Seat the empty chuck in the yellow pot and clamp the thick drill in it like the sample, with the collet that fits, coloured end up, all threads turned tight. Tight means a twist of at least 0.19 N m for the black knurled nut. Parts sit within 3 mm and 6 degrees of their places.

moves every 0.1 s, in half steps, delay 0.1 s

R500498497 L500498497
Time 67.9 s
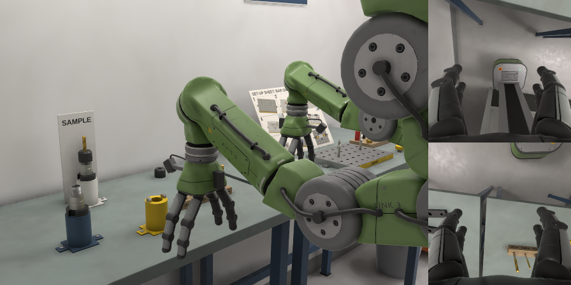C514 R561590551500600500436500423126t518426647i518574647m482574647r482426647e599542485 L497590440500600500564500577126t518574647i518426647m482426647r482574647e545553386

R501492499 L501494499
R501478499e499480501 L501480499e499482501
R500464497e499466501 L500464497e499466501
R500456497e499460501 L502456496e499458501
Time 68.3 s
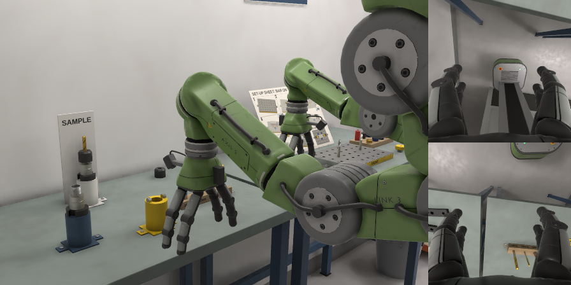C514 R561586551500600500436500423126t518426647i518574647m482574647r482426647e599538485 L497585440500600500564500577126t518574647i518426647m482426647r482574647e545549386

R502462496e499462501 L503462497e500462500
R503474497e500472500 L501474499e499474501
R501490499
hold
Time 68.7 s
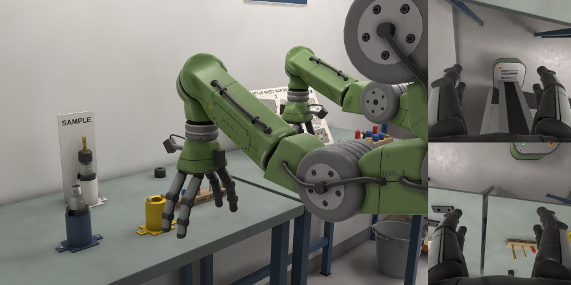C514 R562580551500600500436500423126t518426647i518574647m482574647r482426647e599532485 L497580440500600500564500577126t518574647i518426647m482426647r482574647e545543386

hold
hold
hold
B501499501
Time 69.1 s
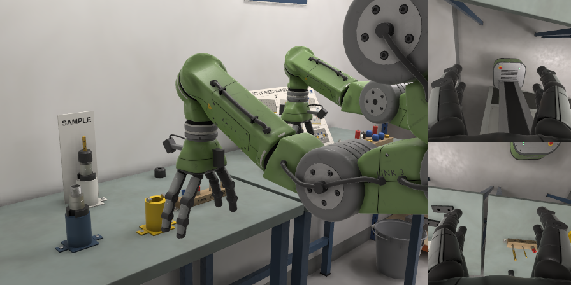C514 R561580551500600500436500423126t518426647i518574647m482574647r482426647e599532485 L497580440500600500564500577126t518574647i518426647m482426647r482574647e545543386

B507494504
B516485509
B526477514
B534470519
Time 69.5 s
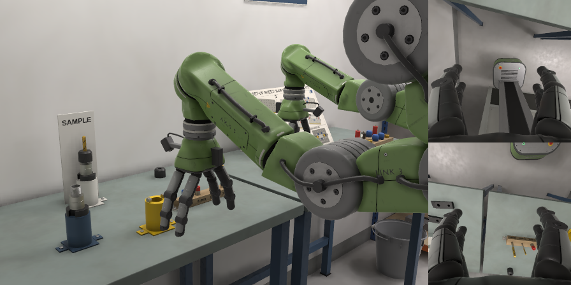C514 R556579557500600501438500421126t518426647i518574647m482574647r482426647e595532494 L495579444500600501562499579126t518574647i518426647m482426647r482574647e544543393

B540465523
B545461525
B547460526
R501496494 B547460527
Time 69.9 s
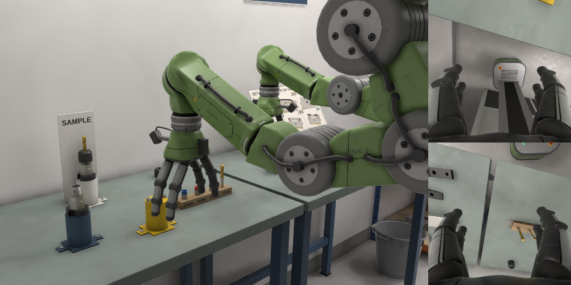C514 R540580580500600500444500417126t518426647i518574647m482574647r482426647e584532518 L487580463500600500556500583126t518574647i518426647m482426647r482574647e540543414

B545461526
B542464523
B536469520
B528476516
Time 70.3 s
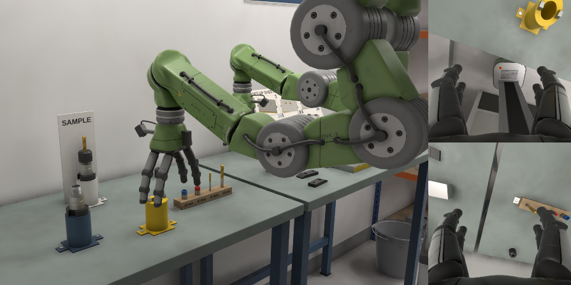C514 R522580599500600499450500413126t518426647i518574647m482574647r482426647e571532540 L478580479500600500550500587126t518574647i518426647m482426647r482574647e535543433

B519483511
B509492506
hold
hold
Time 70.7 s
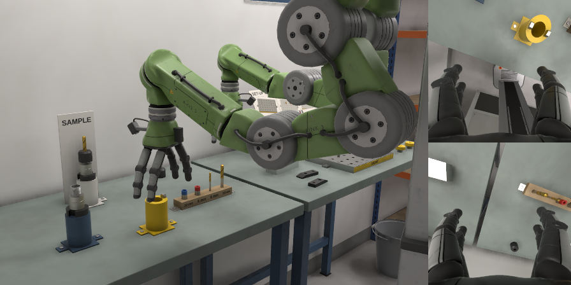C514 R517580604500600499452500412126t518426647i518574647m482574647r482426647e567532546 L475580483500600500548500588126t518574647i518426647m482426647r482574647e534543438

hold
hold
hold
hold
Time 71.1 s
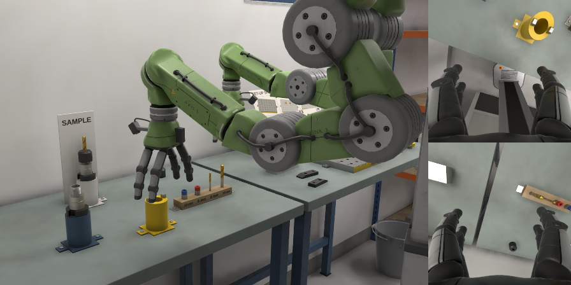C514 R517580603500600500452500412126t518426647i518574647m482574647r482426647e567532546 L475580482500600500548500588126t518574647i518426647m482426647r482574647e533543438

hold
hold
hold
R499498491 L498498497t500499500i500501500m500501500r500499500
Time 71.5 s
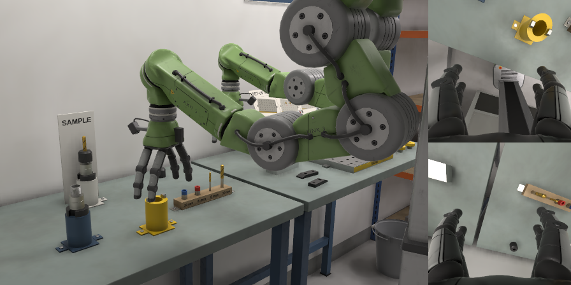C514 R517580603500600500452500412126t518426647i518574647m482574647r482426647e567532546 L475580482500600500548500588126t518574647i518426647m482426647r482574647e533543438

R484506477500492500500t500506500i500494500m500494500r500506500 L476502503500496500500t500494500i500506500m500506500r500494500
R469516461500486500500t500512500i500489500m500489500r500511500 L451504509500492500500t500488500i500512500m500512500r500488500
R455524441500484500500i500489500m500489500r500511500 L429504511500490500500t500488500i500512500m500512500r500488500
R445528426500484500500t500509499i500489499m500489499r500511499 L413506511501488502500t500491500i500511500m500511500r500489500
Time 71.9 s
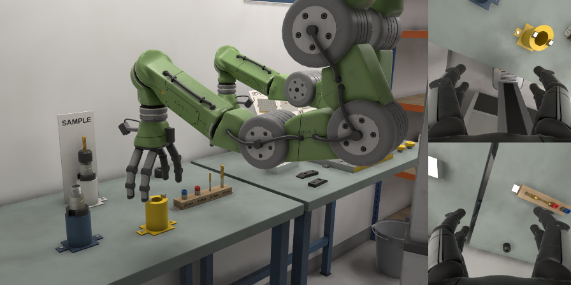C514 R511583595500600500460500408111t518437647i518564647m482564647r482436647e565534542 L466581484501600499543500590111t518563647i518437647m482437647r482563647e525543443

R444528420500484500500t500506500i500489500m500489500r500511500 L409506512501488502500t500494500i500511500m500511500r500489500e428488532
R445526419500484500500t500505500i500489500m500489500r500511500 L409504512501490502500t500495500i500511500m500511500r500489500e431476528
R446526420498484501500t500506500i500488500m500488500r500512500 L409504512502490503500t500495500i500511500m500511500r500489500
R447530422498484501500t500507500i500489500m500489500r500511500 L410504513502490503500t500494500i500511500m500511500r500489500
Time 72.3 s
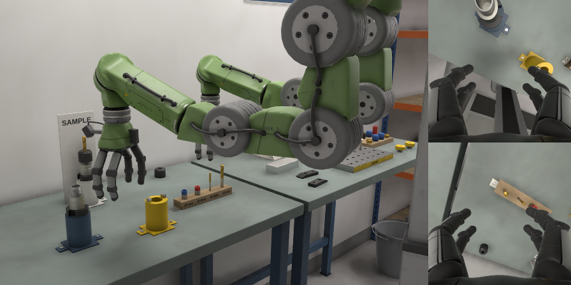C514 R496591576501600500473500404088t518445647i518549647m482549647r482451647e562537536 L442583487502600499535500594088t518555647i518451647m482451647r482549647e509539450

R446528423499484503500t500508500i500489500m500489500r500511500 L410504513502490503500t500492500i500511500m500511500r500489500
R443528422499484503500t500508500i500488500m500488500r500512500 L411504512502488503500t500492500i500511500m500511500r500489500
R443528422498484501500t500508500i500488500m500488500r500512500 L426502510502488503500t500491500i500505500m500505500r500495500
R449526424500482500500t500509500i500488500m500488500r500512500 L446500507503490505500t500491500i500505500m500505500r500495500
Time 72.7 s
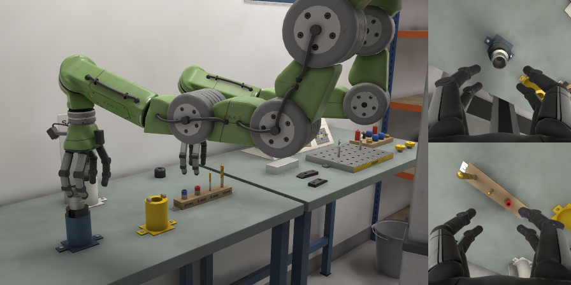C514 R485597561501600500483500401068t518454647i518537647m482537647r482462647e556539530 L426584490502600499528500596070t518546647i518461647m482461647r482539647e493534455

R458522435501482502500t500509500i500488500m500488500r500512500 L472500503t500491500
R470514451499484503500t500510500i500488500m500488500r500512500 Lt500501500
R486506473t500512500i500494500m500494500r500506500 Lt500493498i500515497m500515497r500485497
Rt500512500i500494500m500494500r500506500 Lt500497500i500501500m500501500r500499500
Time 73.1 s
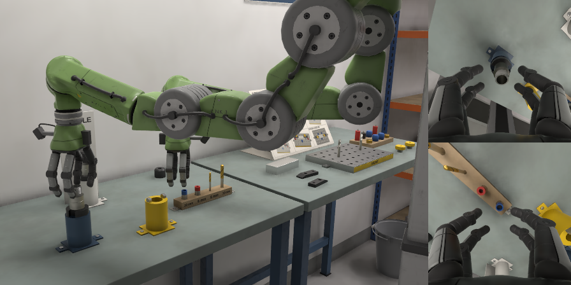C514 R478600550500600500494501400043t518466647i518525647m482525647r482475647e552540527 L422584490500600501526499597059t518541647i518465647m482465647r482535647e491533456

R503500501t500512500 Lt500492499i500509498m500509498r500491498
Rt500503499i500493498m500493498r500507498 Lt500499501i500493501m500493501r500507501
Rt500512496i500479492m500479492r500521492
Rt500504500i500499500m500499500r500501500 Lr500506501
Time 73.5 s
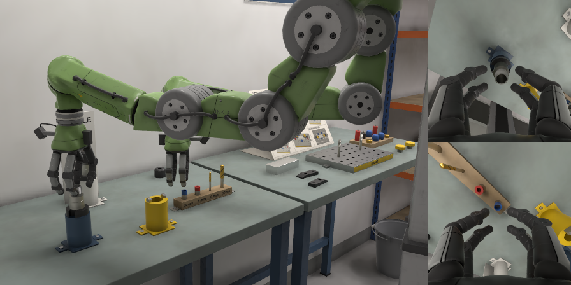C514 R478601550500600500494500400025t518476646i518517645m482517645r482483645e552540527 L422584491500600501526500597053t518535647i518467646m482467646r482533646e491533456

Rt500510498i500490497m500490497r500510497
R504496500t500498502i500511504m500511504r500489504 Li500499500m500499500
hold
hold
